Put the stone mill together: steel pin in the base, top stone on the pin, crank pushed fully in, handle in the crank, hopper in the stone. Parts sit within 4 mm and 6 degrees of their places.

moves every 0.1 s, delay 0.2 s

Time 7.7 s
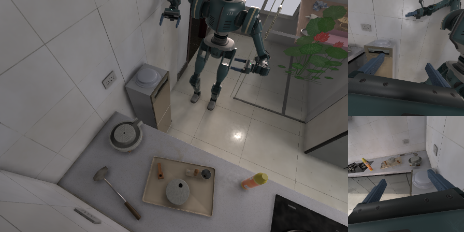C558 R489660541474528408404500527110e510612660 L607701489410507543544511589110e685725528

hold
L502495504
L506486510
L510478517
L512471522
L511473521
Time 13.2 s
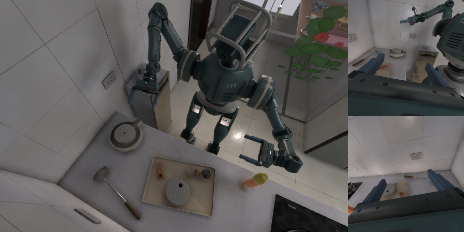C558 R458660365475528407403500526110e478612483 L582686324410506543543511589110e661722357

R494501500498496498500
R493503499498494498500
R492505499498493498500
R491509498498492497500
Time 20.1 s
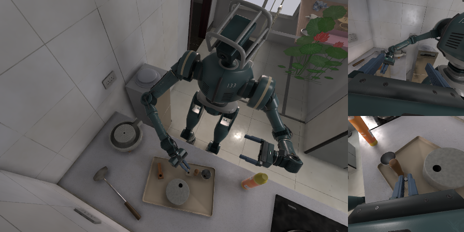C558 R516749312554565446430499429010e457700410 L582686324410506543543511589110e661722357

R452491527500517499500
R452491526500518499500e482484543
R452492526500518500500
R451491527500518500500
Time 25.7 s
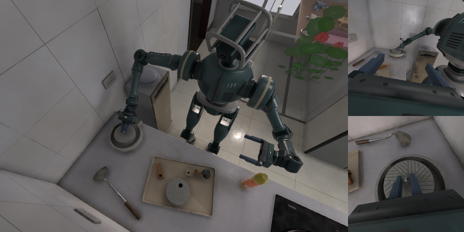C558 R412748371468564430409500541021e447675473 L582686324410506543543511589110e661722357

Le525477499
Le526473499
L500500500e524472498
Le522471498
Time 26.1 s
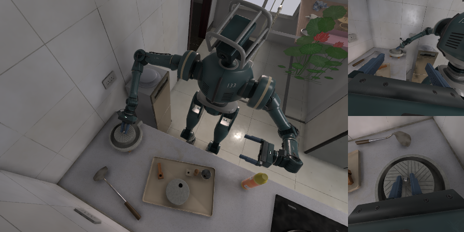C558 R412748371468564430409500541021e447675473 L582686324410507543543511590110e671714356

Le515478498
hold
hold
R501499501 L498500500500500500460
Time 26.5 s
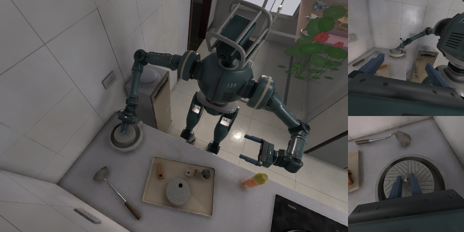C558 R412748371468564430409500541021e447675473 L582686324410507543543511590110e677705356

R502494505 L492504501501497499460
R504488509 L484508501501493498460
R507481513 L475513502501489496460
R512479513500501500478 L467517502502486494460
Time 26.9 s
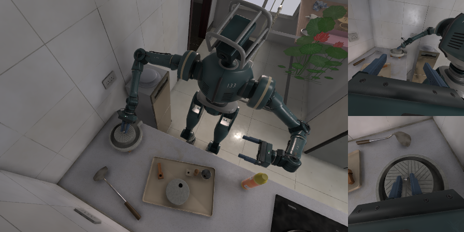C558 R413745373468564430409500541021e447672475 L579688324408508538539509592090e677706357

R519486500501503500500 L463519501502483494460
R527496484502504499500 L462520501502482494460
R530502474502504499500 L462520501502482493460
R530504472501505499500e491520479 L464520500502483493460
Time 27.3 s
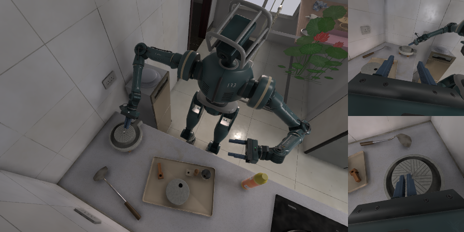C558 R421739373466565432410500544000e448669477 L564696324403515517518504598054e678704356

R526504476501504499500e493519479 L471516500501485495460e495483478
R520502480501503499500 L478512500501488496464e491495483
R518505485501503499500 L481510502501491497500
R519503481501503499500 L478512502501490497500e475538500
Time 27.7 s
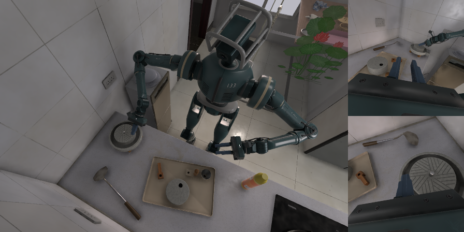C558 R432741363463567436413500550000e445677469 L551703324403523497497501600018e676697347

R523504478502504499500 L473515500502487495500e459562510
R527504475501504499500 L470517498502484494500
R529505473501504499500 L468518497501483494500
R530505472502505499500 L467519496502483494500
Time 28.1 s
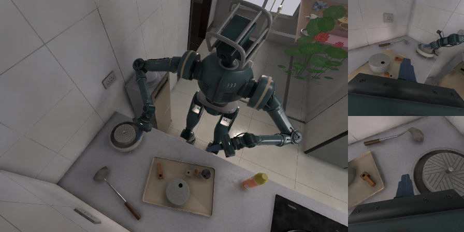C558 R442742354460569439416500554000e444686458 L539709325406529481480500598000e660719350

R528505473502505499500 L470518493502485494500
R525504476501504499500e506518464 L475516489501488494500e448526520
R526504476501504499500e508516463 L480518479502491493500e452520518
R529505473501505499500 L485520465504495491500e468503493
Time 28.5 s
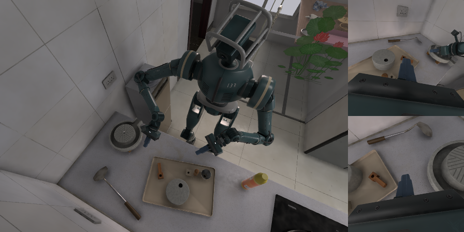C558 R455744343458571443420500560000e447697442 L526717322415538462459500591000e635735358

R531506470502505499500 L488522454505498490500e481489471
R531505470502505499500 L490521450505498490500e484484467
R532505471501505499500 L489521451505498490500e480485471
R532505471501505498500 L488520452505498490500
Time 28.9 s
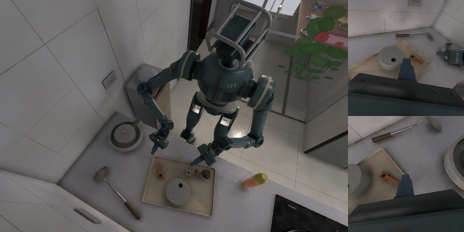C558 R468746331455573448425500566000e453704424 L521726305424552461454500589000e624734350

R532506470502505498500e523502456 L489521451505498491500
R532505470502505499500e520489454 L489520451505498491500
R532505471502505499500e520481453 L489520451504498490500
R531506471501505498500e523479455 L489520452504498490500
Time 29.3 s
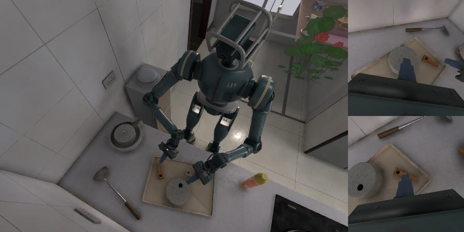C558 R482749318452575454430499572000e464705404 L516735284433565464452499588000e613726339

R525509472501504498500e523479461 L491522455504498492500
R515513475501503499500e521483470 L494525461504499494500
R505515482501502499500e516488480 L498525470502499495500
R498513488e509493490 L501521481
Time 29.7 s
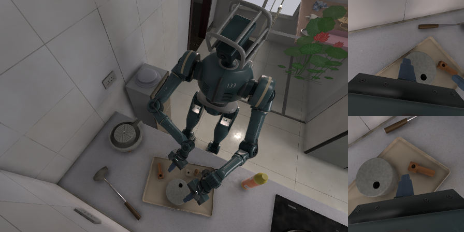C558 R493753306451576458435499576000e474697388 L513745265443575467450499587000e601715330

R496509494e503497497 L502514491
L502506497
hold
hold
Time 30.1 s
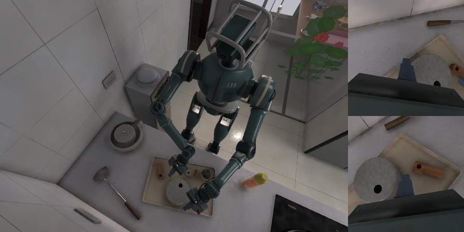C558 R492757303451577459435499576000e476695385 L513751260445577467449500586000e598713330

hold
hold
R496504495 L499509502501500500500
R491509491 L498519503
R489514488499500500500 L497526503
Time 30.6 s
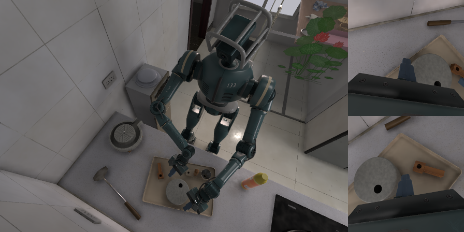C558 R491757302451577459435500576000e477695385 L513752260445577467449500586000e598713330

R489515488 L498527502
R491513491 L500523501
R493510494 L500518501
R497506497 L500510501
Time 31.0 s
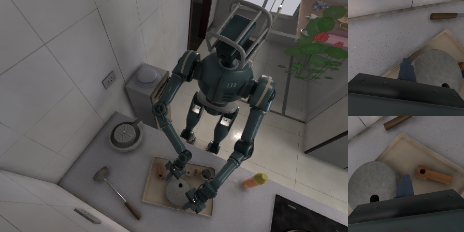C558 R487763298451576458435500576000e480697384 L512763261445577468449500586000e595714332

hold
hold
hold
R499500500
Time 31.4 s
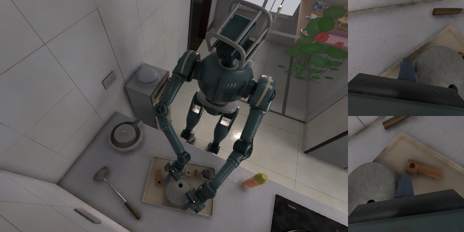C558 R486764297451576458435500576000e481698384 L512766261445577468449500586000e595714332

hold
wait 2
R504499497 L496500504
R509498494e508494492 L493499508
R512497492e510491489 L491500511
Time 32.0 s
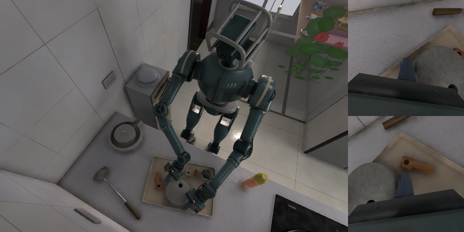C558 R486764296451576458435500576000e481698383 L512766261445577468449500586000e595715332

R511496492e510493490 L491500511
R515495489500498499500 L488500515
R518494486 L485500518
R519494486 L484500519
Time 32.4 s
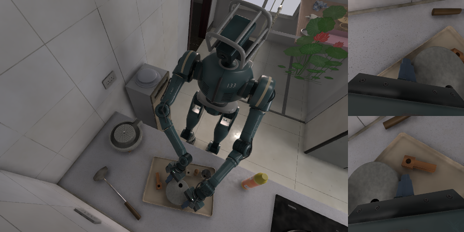C558 R487764296449576461437498578000e484696380 L511765262446577466448501585000e595716333

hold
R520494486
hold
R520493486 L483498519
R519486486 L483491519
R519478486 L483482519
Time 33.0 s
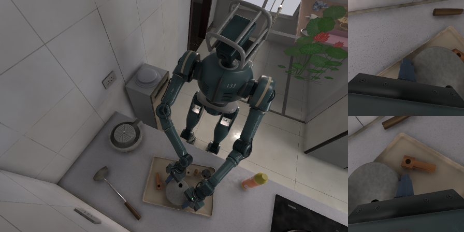C558 R487764296448576462438497578000e484695380 L511765262447577465447501585000e595716333

R519470486 L483475519
R519469487 L481471518
R520477487 L481478518
R519485487
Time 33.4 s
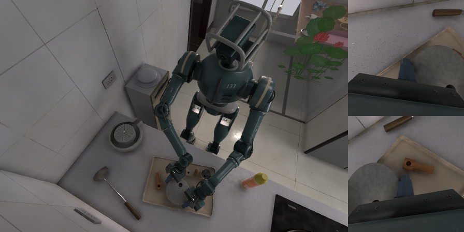C558 R487758295448577462438496578000e482693380 L512761263448578466447502585000e597716332

hold
hold
hold
R519481487 L481482519
R520471486 L481472519
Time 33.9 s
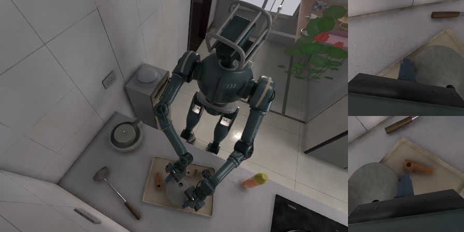C558 R487758295448577463438496578000e482692380 L512760262448578466447502585000e597716332

R520458485 L480459519
R520449486 L480448520
R520444487 L479443520
R521444487 L480443520
